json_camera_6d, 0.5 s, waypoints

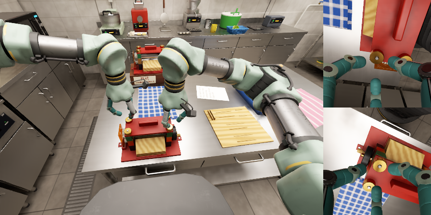R 37 45 491, 0 71 71, -100 1 -1, 39, tips 0 -27 146, 25 14 147, -24 13 146. L -142 19 519, 0 71 71, 72 49 -49, 38, tips 0 28 146, 24 -14 146, -21 -15 145. Base. Head -7 45. Camera 576, 0 -71 -71
{"right": {"position": [0.037, 0.045, 0.491], "rotation": [0.012, 0.706, -0.708, -1.000, 0.007, -0.010], "gripper": 0.039, "thumb": [0.000, -0.027, 0.146], "index": [0.025, 0.014, 0.147], "middle": [-0.024, 0.013, 0.146]}, "left": {"position": [-0.142, 0.019, 0.519], "rotation": [0.692, -0.511, 0.509, 0.722, 0.486, -0.493], "gripper": 0.038, "thumb": [0.000, 0.028, 0.146], "index": [0.024, -0.014, 0.146], "middle": [-0.021, -0.015, 0.145]}, "base": [0.000, 0.000, 0.000], "head": [-0.121, 0.778]}

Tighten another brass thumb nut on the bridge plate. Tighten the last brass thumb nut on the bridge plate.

{"right": {"position": [0.115, 0.014, 0.456], "rotation": [0.812, 0.413, -0.412, -0.583, 0.572, -0.576], "gripper": 0.042, "thumb": [0.000, -0.029, 0.146], "index": [0.025, 0.014, 0.147], "middle": [-0.025, 0.014, 0.146]}, "left": {"position": [-0.203, 0.016, 0.458], "rotation": [-0.154, -0.694, 0.703, 0.988, -0.111, 0.108], "gripper": 0.042, "thumb": [0.000, 0.029, 0.147], "index": [0.025, -0.014, 0.146], "middle": [-0.025, -0.015, 0.147]}, "base": [0.000, 0.000, 0.001], "head": [-0.120, 0.779]}
